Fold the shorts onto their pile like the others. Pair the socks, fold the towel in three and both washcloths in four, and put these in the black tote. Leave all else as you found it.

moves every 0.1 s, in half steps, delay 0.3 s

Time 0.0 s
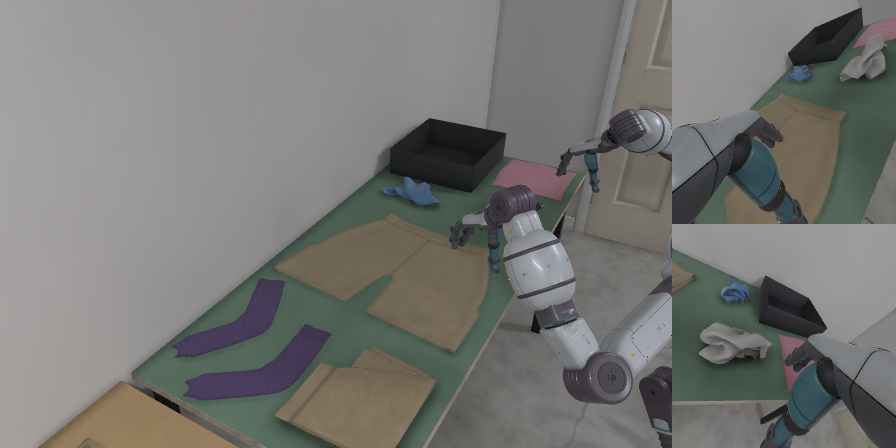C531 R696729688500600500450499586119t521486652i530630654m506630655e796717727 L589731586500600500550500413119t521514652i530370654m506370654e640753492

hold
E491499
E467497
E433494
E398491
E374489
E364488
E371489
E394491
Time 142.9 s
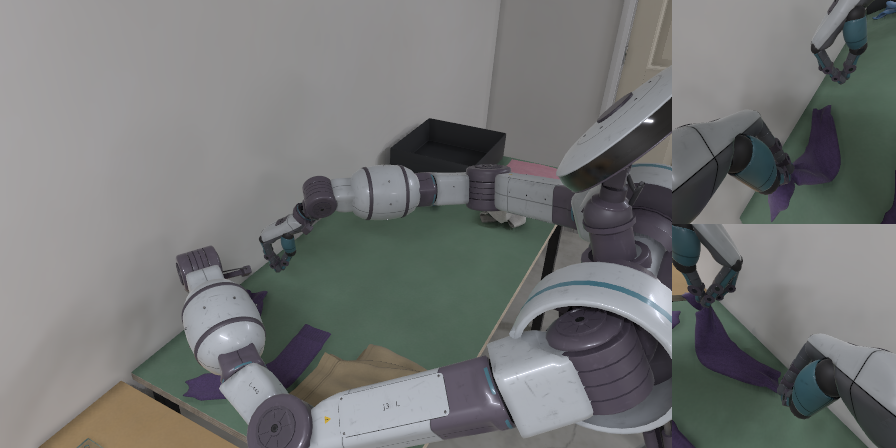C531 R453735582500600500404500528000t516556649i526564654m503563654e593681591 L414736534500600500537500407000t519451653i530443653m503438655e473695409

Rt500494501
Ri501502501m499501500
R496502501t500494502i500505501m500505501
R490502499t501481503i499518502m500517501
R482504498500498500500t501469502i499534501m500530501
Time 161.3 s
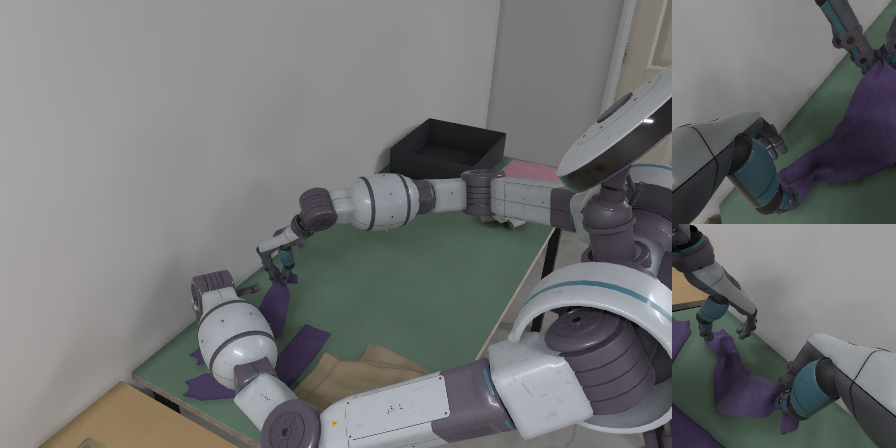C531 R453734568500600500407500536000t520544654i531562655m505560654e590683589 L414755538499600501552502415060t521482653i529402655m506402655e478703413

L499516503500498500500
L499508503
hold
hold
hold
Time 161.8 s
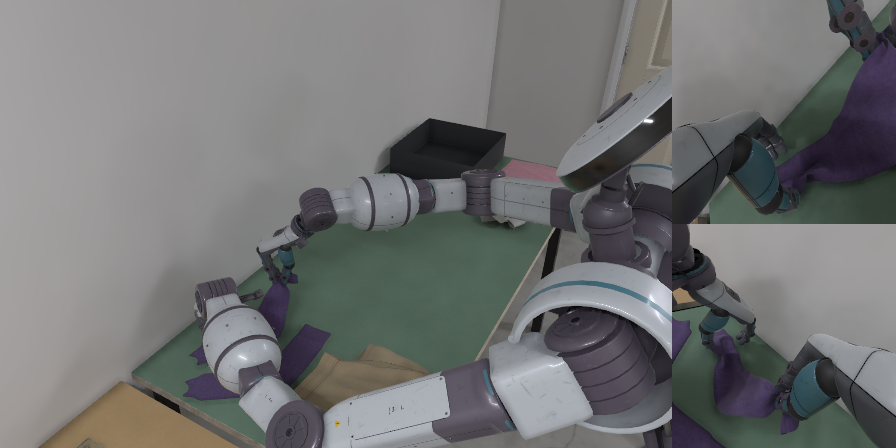C531 R453734568500600500407500536000t520544654i531562655m505560654e590683589 L414760539499600501554501416060t521482653i529402655m506402655e479706415

hold
L500508500
L500518500
L500524500
L500522500
L500514500
hold
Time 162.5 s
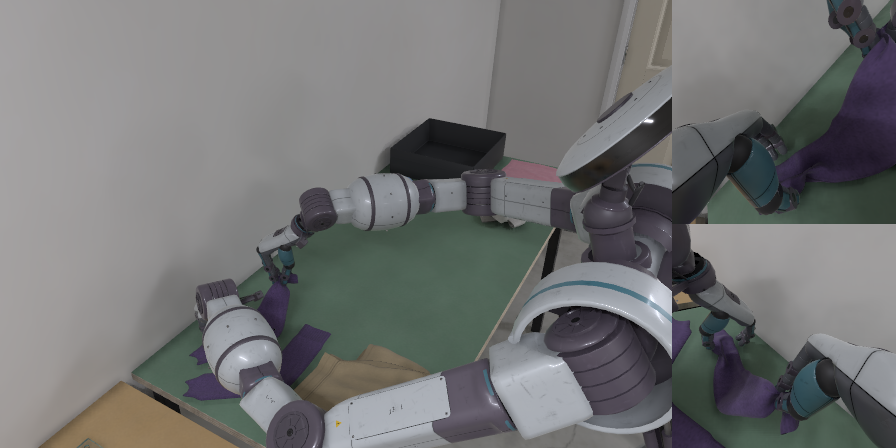C531 R453734568500600500407500536000t520544654i531562655m505560654e590683589 L414762539499600501554502416060t521482653i529402655m506402655e480706415

hold
hold
hold
Lt500494500i500504500m500504500
Lt500493500i500505500m500505500
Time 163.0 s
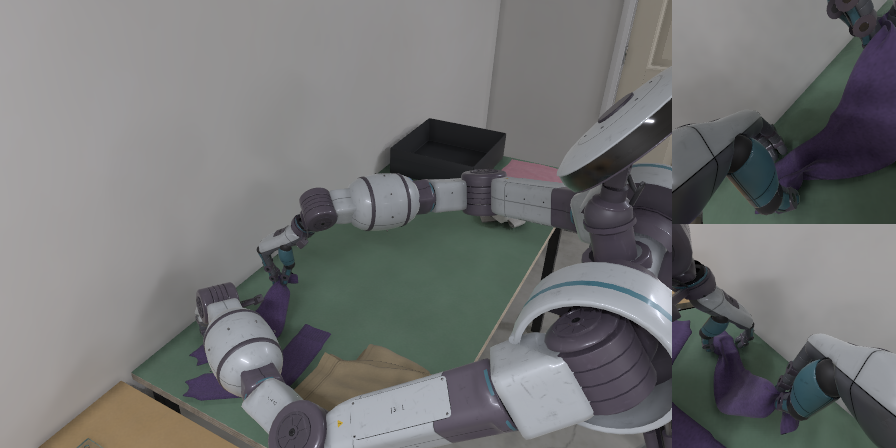C531 R453734568500600500407500536000t520544654i531562655m505560654e590683589 L414764540500600501554501416060t521482653i529402655m506402655e481707416

Li500505500m500505500
Li500505500m500505500
Lt500495500i500505500m500505500
Li500505500m500505500
Lt500495500i500505500m500505500
Lt500494500i500505500m500505500
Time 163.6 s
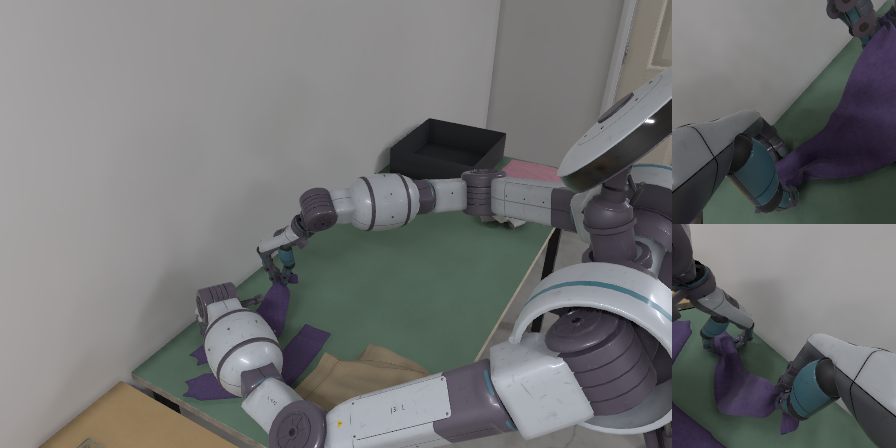C531 R453734568500600500407500536000t520544654i531562655m505560654e590684589 L414764539500600501554501416050t521479653i529408655m506409655e480707416

Li500506500m500505500
Lt501493500i500506500m500505500
Lt501493500i500506500m500505500
Lt501492500i500506500m500505500
Lt500492499i500506500m500505500
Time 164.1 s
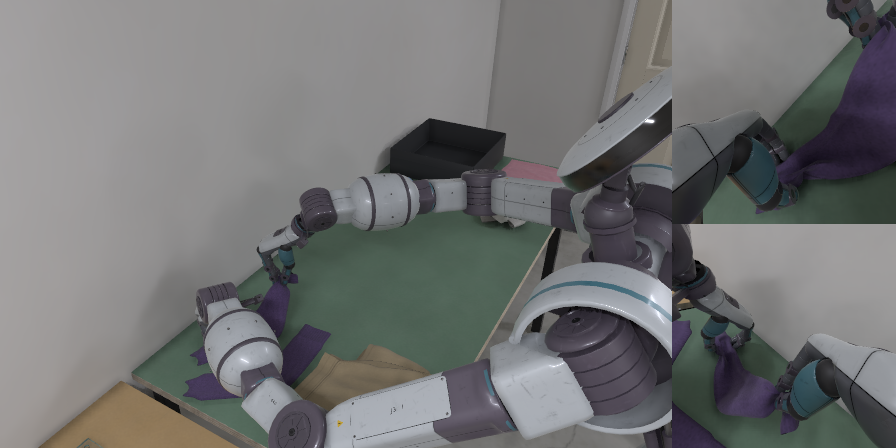C531 R453734568500600500407500536000t520544654i531562655m505560654e590683589 L414764539500600501554501416040t521477654i529416655m506416655e480707416

Lt500491499i500506500m500505500
Lt500491499i500506500m500505500
Li501506500m500505500
Lt500493500i501506500m500505500
Lt500493500i500506500m500505500
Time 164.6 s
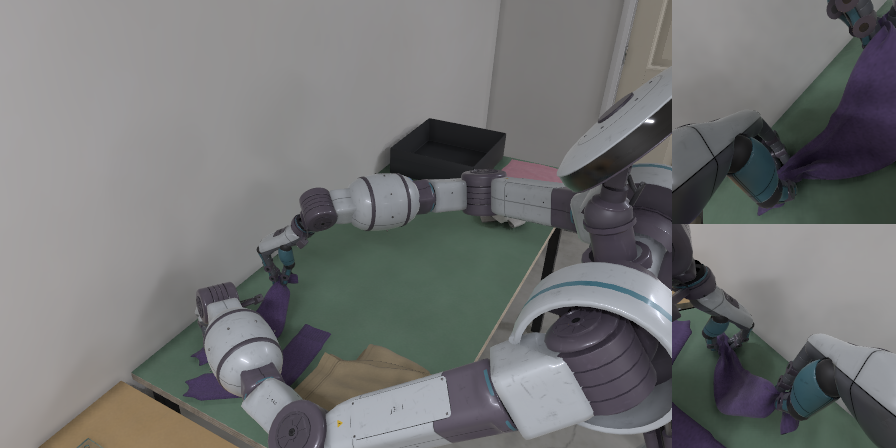C531 R453734568500600500407500536000t520544654i531562655m505560654e590684589 L414764539500600501554501416025t521470654i529425655m506424655e480707416

Lt500493500i500506500m500505500
Lt500492499i500507499m500505499
Lt500491499i500507499m500506500
Lt500491499m500505500
Lm500505500
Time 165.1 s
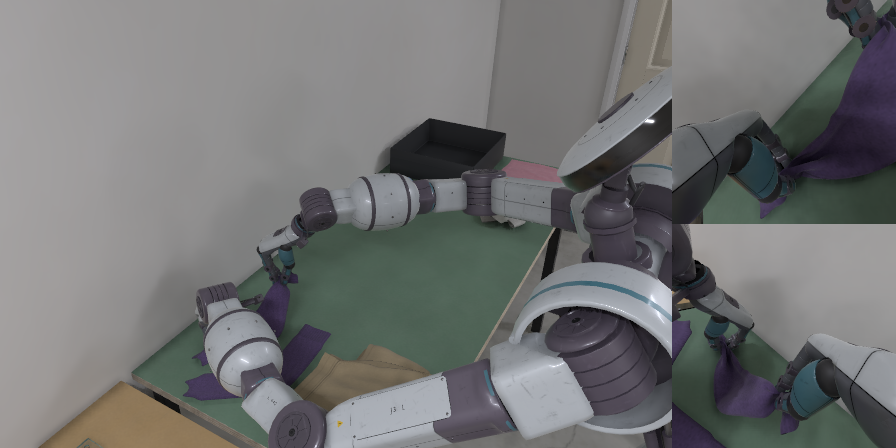C531 R453734568500600500407500536000t520544654i531562655m505560654e590683589 L414764539500600501554501416011t521464654i530434655m506431655e480707416

Lt501492499m500504499
Lt501491499
Lt501488497i499507498
Lt503475492i499516494m500507497
Lt504463485i498524489m501512494
Lt505460482i498525488m501513493
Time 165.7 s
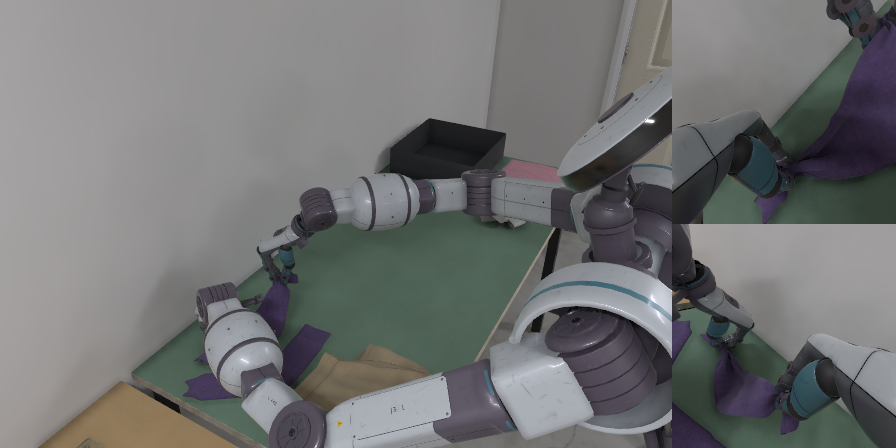C531 R453734568500600500407500536000t520544654i531562655m505560654e590683589 L414764539500600501554501416001t521459654i530437655m506438655e480707416

hold
Lt505460483
hold
hold
Lt506460483
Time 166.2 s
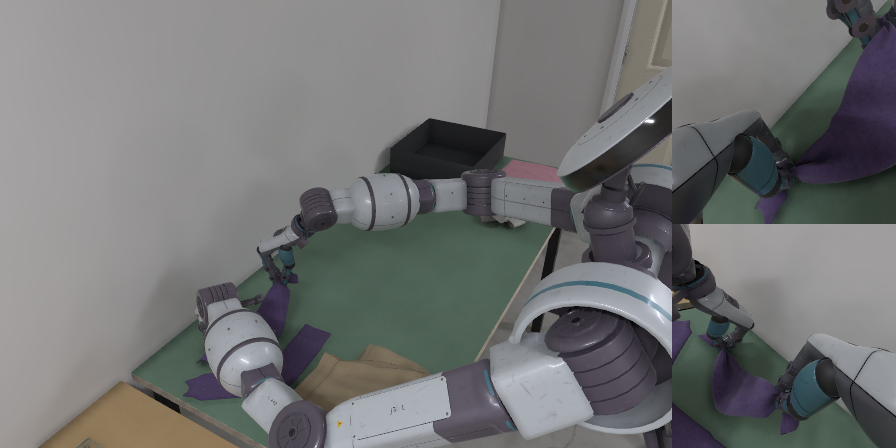C531 R453734568500600500407500536000t520544654i531562655m505560654e590683589 L414764540500600501554501416000t520458654i530439654m504442653e480707416

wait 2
L499502498
R500502500 L499498498
R502500496 L499492498
R504500495 L502484499
R506500491 L502476499
R506500491 L503474498t506460483
R506500491 L501474497
R506502491 L502476496
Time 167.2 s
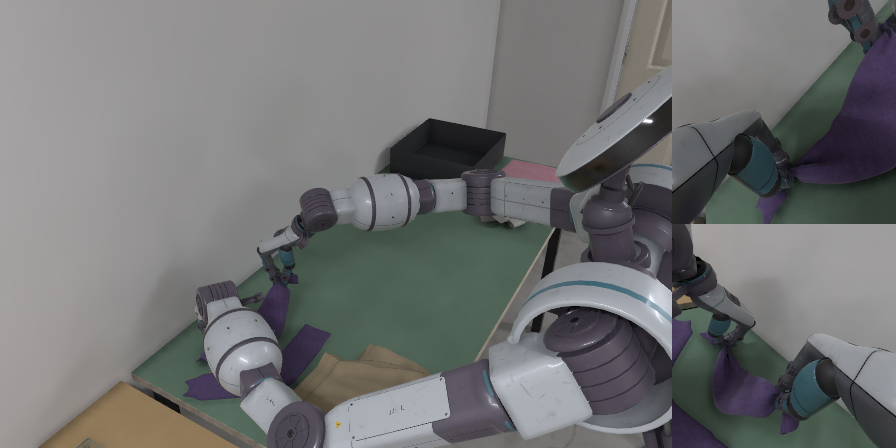C531 R454734567500600500407500536000t520544654i531562655m505560654e590684589 L414762539499600501554501416000t520457654i530440654m504441653e480707415

R508504490 L501476494m503510495
R508502487 L502474496
R510500486 L504474495500502500500e491486489
R510500486500502500500 L505474492500506500500
R508500487 L504474488499510498500
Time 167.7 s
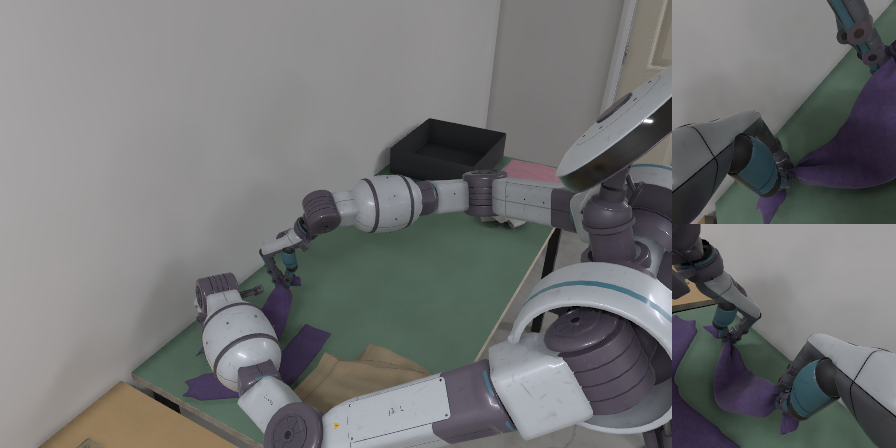C531 R456734565500600500407500536000t520544654i531562655m505560654e591684590 L415756538499600501554502416000t519457654i530440654m504441653e479705413

R509502485499504498500 L507476486499512498500
R511502483499504498500 L506476480499514498500
R511502483500506500500e501498502 L508476476499514498500
R512502482 L508474471499514498500
R514500481500504500500 L510474467499512498500
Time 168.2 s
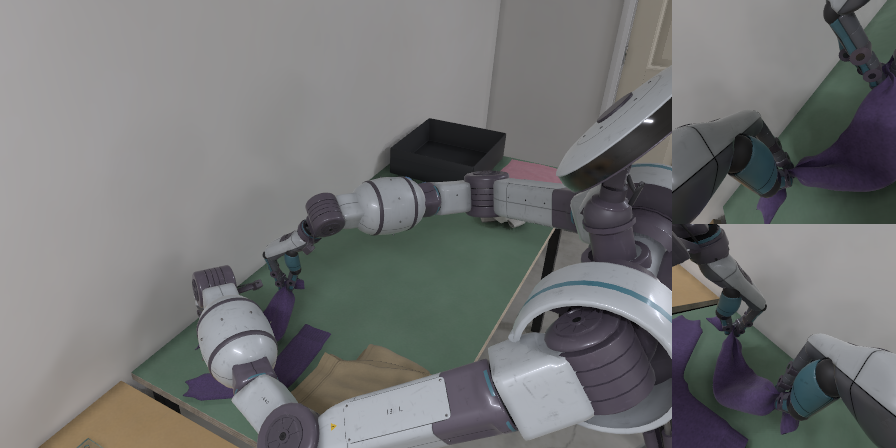C531 R458734561500600500408500538000t520544654i531562655m505560654e592685590 L416749536499600501548501412000t519457654i530440654m504441654e477702410

R514502481499504498500 L509476463499512498500
R513502480502504499500 L511476462499514498500
R515504479502504499500 L510476457499514498500
R516504477500504500500 L512476456499514498500
R516502480499504498500 L512478456499512498500
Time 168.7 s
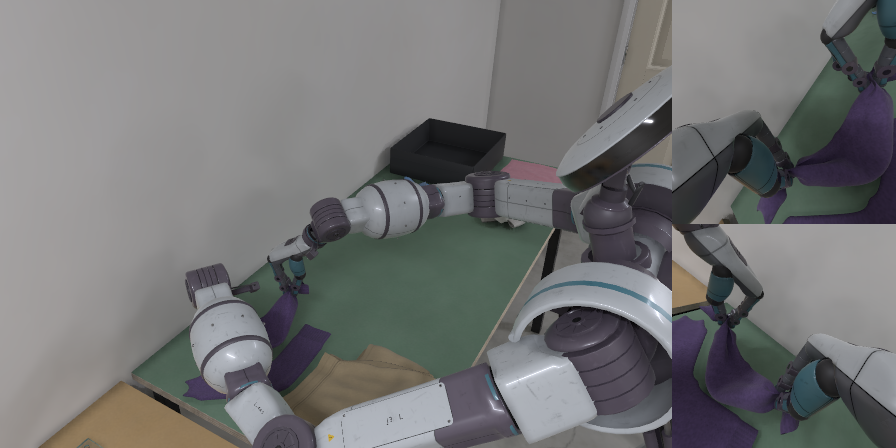C531 R461735557500600500409500542000t520544654i531562655m505560654e593685590 L418743528500600500538501407000t519457654i530440654m504441654e475700403

R514502481499504498500 L512478459499510498500
R511504483 L508484468499508498500
R507504488500502500500 L505490478499506498500
R504502495 L502496489
L501498494
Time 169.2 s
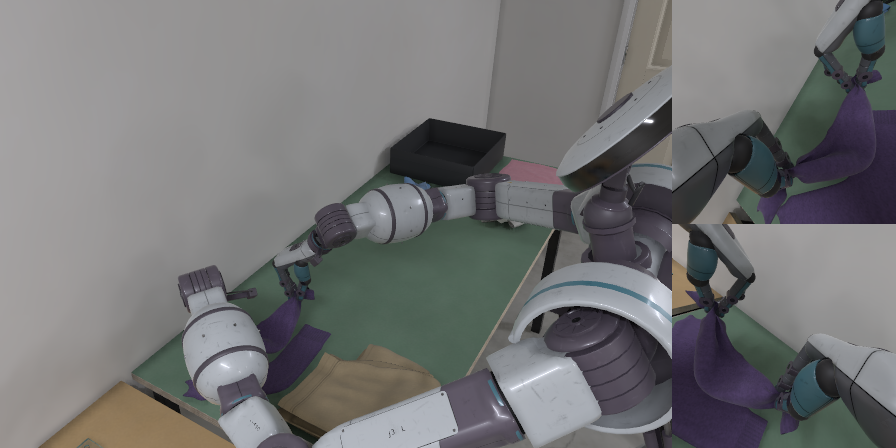C531 R465735552500600500411500545000t520544654i531562655m505560654e594687590 L421737518500600500528500404000t519457654i530440654m504441654e474698392

hold
hold
hold
hold
hold
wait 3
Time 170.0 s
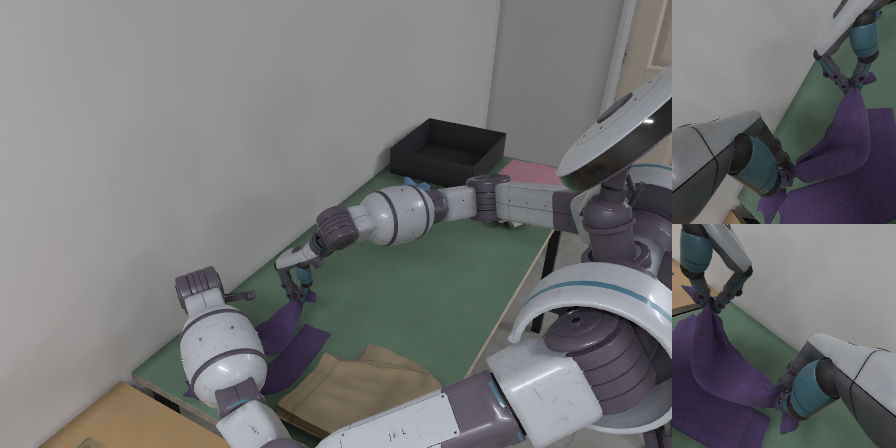C531 R466736551500600500411500545000t520544654i531562655m505560654e594688590 L422736515501600500526499403000t519457654i530440654m504441654e474698389

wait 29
R505500492500502500500 L500502493501502502500
R509502485 L499504484501504502500
R514506474500502500500 L500508474500506500500
R518508469502504499500e501504497 L500510467500506500500
R520514465e499506496 L500516464499506498500
R520516465500504500500e499510496 L499520465500508500500
R519524471499506498500 L499524472500508500500
R515524476500506500500 L499528477500508500500
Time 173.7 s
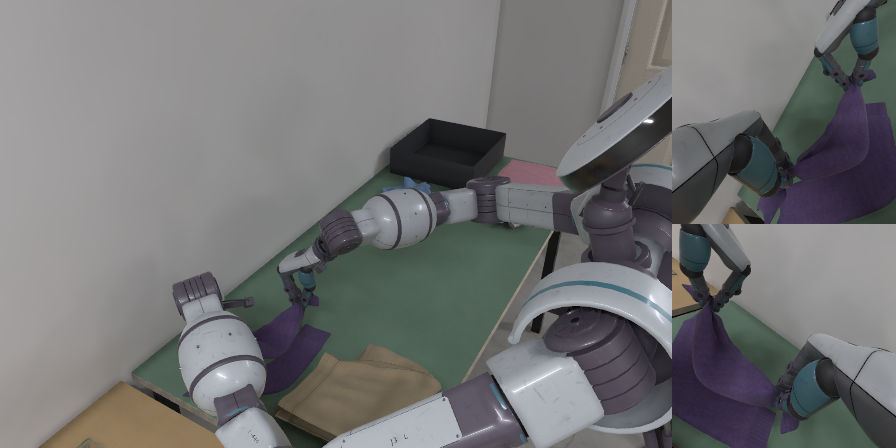C531 R469737546500600500412500547000t520544654i531562655m505560654e594689589 L422737511500600500523500403000t519457654i530440654m504441654e475698385

R509524485500504500500 L498526482499506498500
R508526490500504500500 L497530488499504498500e503502491
R506534494 L497536492
R505538497 L497540495500502500500
R502540499 L499540498
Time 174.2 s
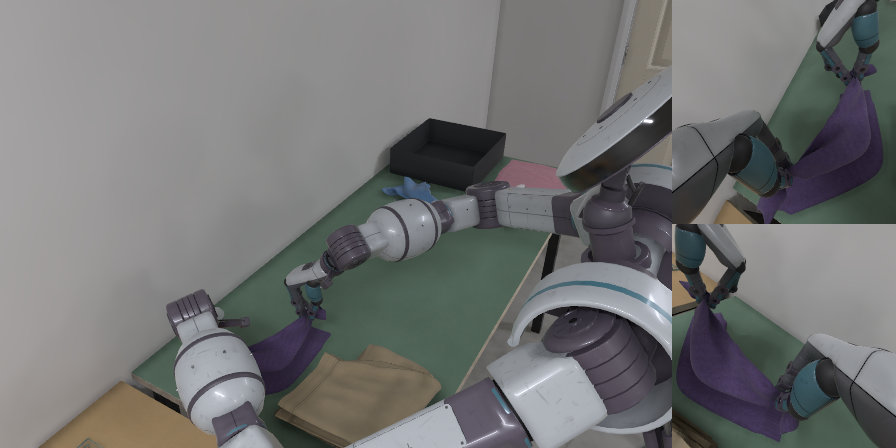C531 R473741539500600500414500551000t520544654i531562655m505560654e595693588 L422743504500600500516500401000t519457654i530440654m504441654e477700380

R499538503 L497536502
R497538507e502510496 L494536506
R496538512e503506498 L492536510
R491532515 L491532515
R491528515 L489526517
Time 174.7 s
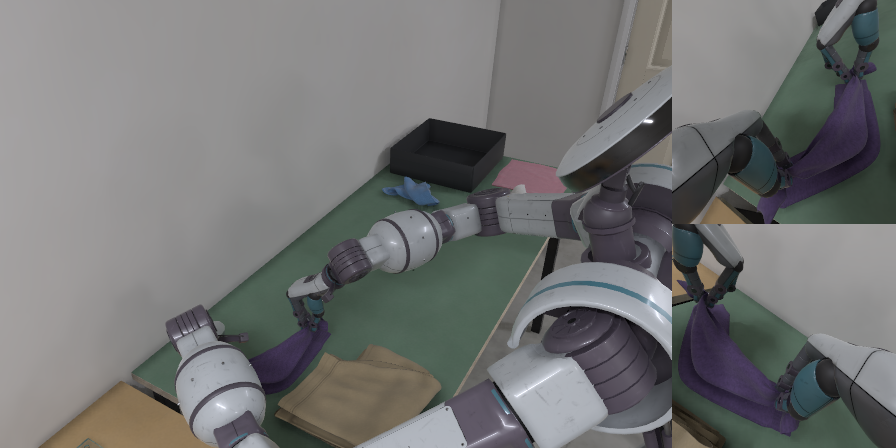C531 R473750539500600500414500552000t520544654i531562655m505560654e596697586 L421752503500600500515500401000t520457654i530440654m504441654e478702380

R493522514 L493522514
R495514510 L494514509
R497508507 L497508507
hold
L500500500
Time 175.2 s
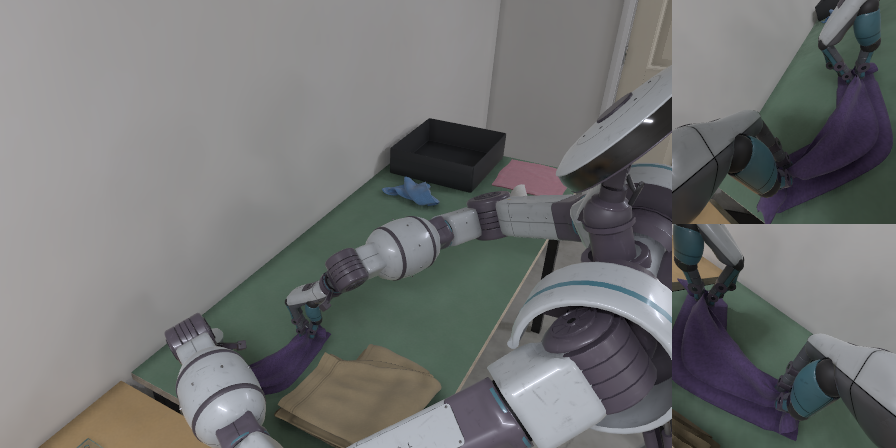C531 R472758542500600500414500552000t520544654i531562655m505560654e596699585 L419760506501600499515499401000t520457654i530440654m504441654e479705385

hold
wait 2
R502502499 L503502498
R504502499 L508502497
R504504499 L511504495
R504502499 L512502497
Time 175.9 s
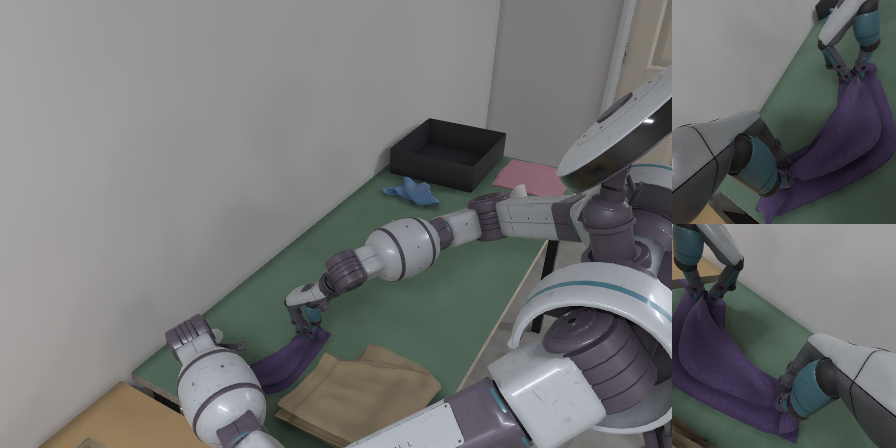C531 R471759543500600500414500552000t520544654i531562655m505560654e596699585 L419761507500600500515500401000t520457654i530440654m504441654e479705386

R504504499 L512504497
R504504499 L512504497
hold
R502500499
hold
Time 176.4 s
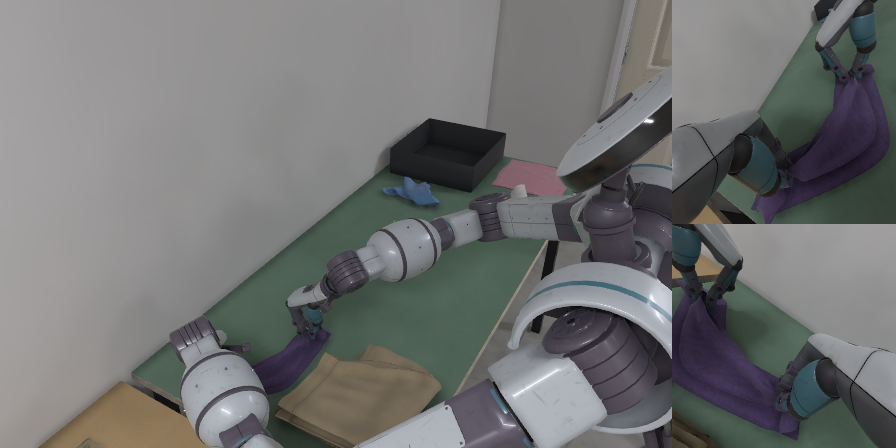C531 R472760542500600500414500552000t520544654i531562655m505560654e597700585 L421761506500600500515500401000t520457654i530440654m504441654e479706384

hold
hold
R500498500t505533486i498480491m502493496 L500498500t506466486i499518491m503505496
R500496500t502508496i499504500m501513501 L500496500t503492496i500492501m501488500
Rt501478500i500533502m500535502 Lt502520500i500468502m501464502
Rt502468500i500541501m500538501 Lt502532500i501465501m500460502
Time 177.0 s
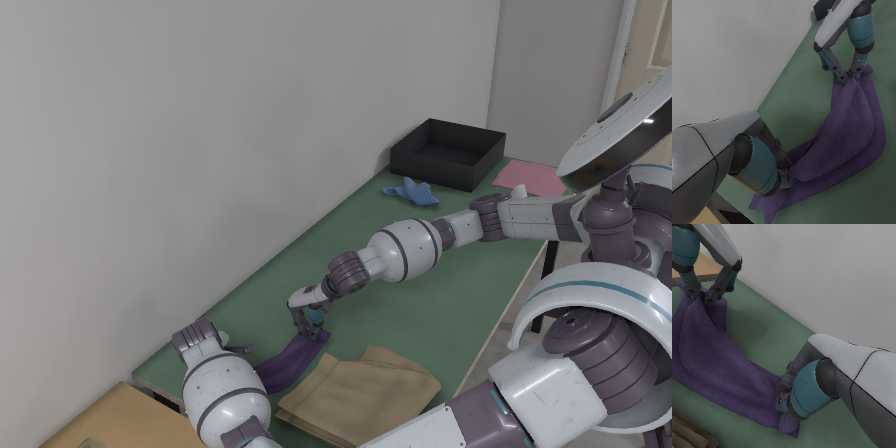C531 R473760542500600500414500552000t520544654i531562655m505560654e597700585 L422762506500600500515500401000t520457654i530440654m504441654e480706383

Rt501464500i500534498m500527499 Lt501537501i500468499m501471500
Rt500482499i500517497m501514498 Lt500519500i500481498m501485499
Ri500504498 Lt500506500i500492499
Ri500501500 Lt500499500
Rm500501500
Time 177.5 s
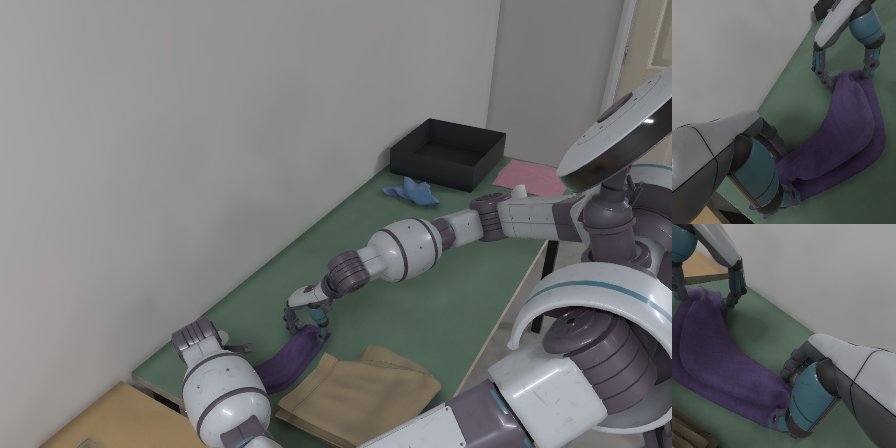C531 R473760542500600500414500552065t522514653i530601655m506599655e597700585 L422761506500600500515500401064t522486653i530402655m506401655e480706383

R500496500 L500498500
R500488500 L500490500
R501474502 L499480498
R501460502 L499470498
R501452502500498500500e496474512 L498462497
R501448502500492500500 L499456496500498500500
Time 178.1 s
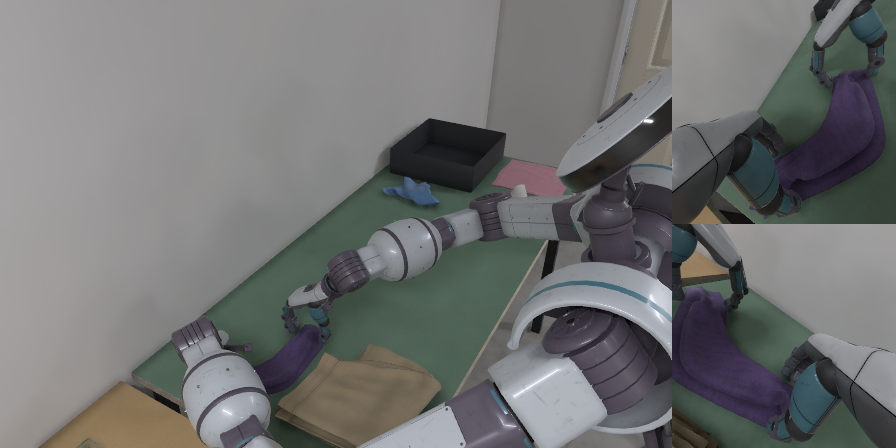C531 R473759542500600500414500552071t521512653i530603654m506603654e597700585 L422761506500600500515499401070t522487653i530397655m506397655e480706383

R503448505500486500500 L498452494
R504450507499480498500 L500450493500498500500
R504452507500478500500 L501448490500496500500
R504456509500476500500 L505452485500496500500e491476479
R505462508500478500500 L506454484500496500500
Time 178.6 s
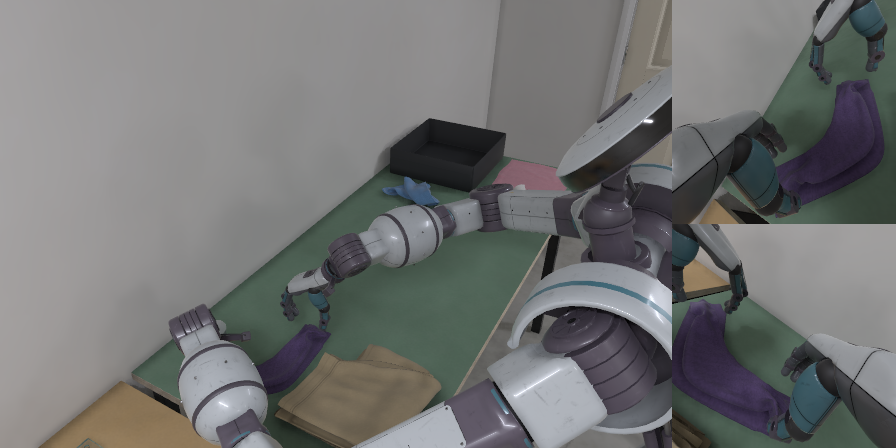C531 R473748543500600500412500548071t521512653i530603654m506603654e598694588 L422751505500600500516500401070t522487653i530397655m506397655e478703381

R505464511500480500500 L505456482500496500500
R506472506497482499500e514474515 L506462484
R505482508497486499500 L506472487499498498500
R502488506498490501500 L505480492
hold
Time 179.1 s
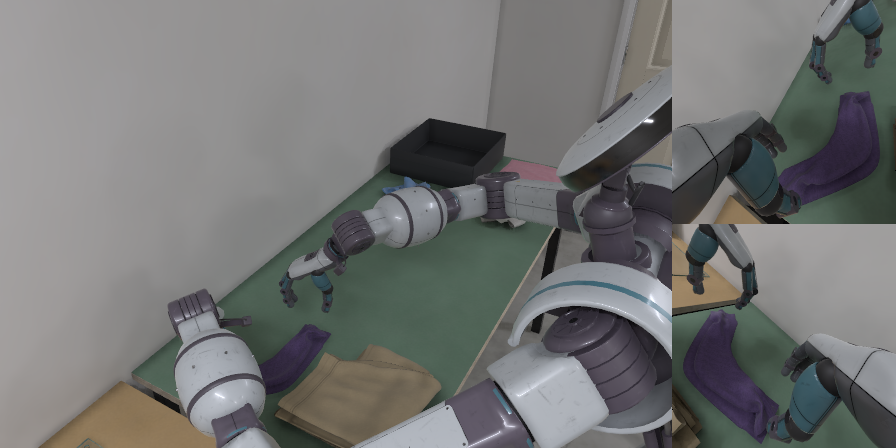C531 R474737545500600501405499530071t521512653i530603654m506603654e602687593 L423739502499600500519500402070t522487653i530397655m506397655e476697376

L499498498
R500500500
hold
hold
hold
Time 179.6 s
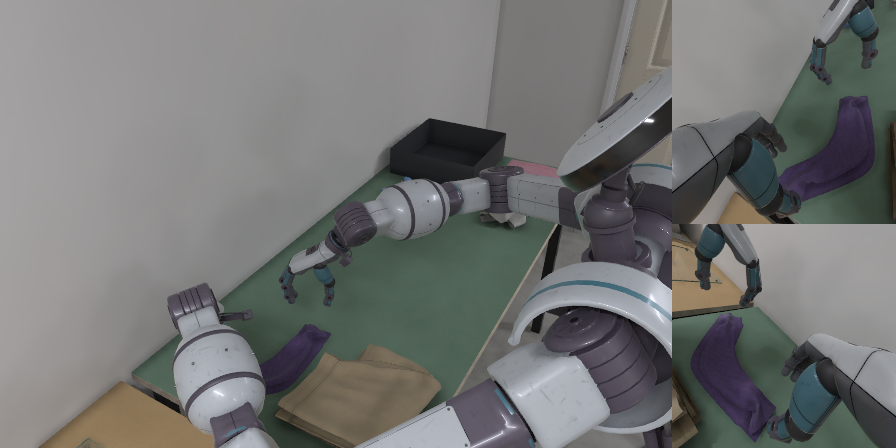C531 R475734546499600500403499523071t521512653i530603654m506603654e604684594 L423734500500600500520500402070t522487653i530397655m506397655e476696374

hold
L502500499
R502498499
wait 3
R495502496502496499500 L501494490500496500500
R491502489502490499500t500497500i500504500m500504500 L502488475500492500500
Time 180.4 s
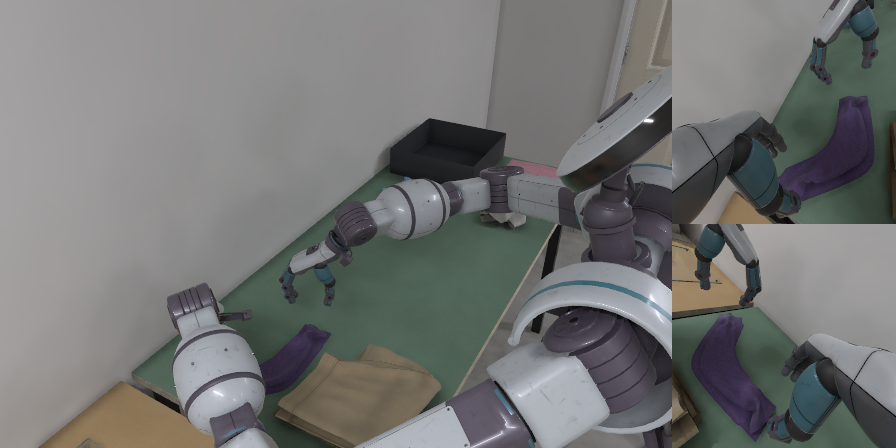C531 R475734546499600500403500523071t521512653i530603654m506603654e604684595 L423734499500600500520499402070t522487653i530397655m506397655e476696374

R484502479500482500500t500496500i500505500m500505500 L505480456500488500500
R480502473500478500500 L509474444500486500500
R474504467500474500500 L512468435500482500500
R470508465500470500500 L515466431502480499500
R467512460498468501500e466496489 L522470431502480499500
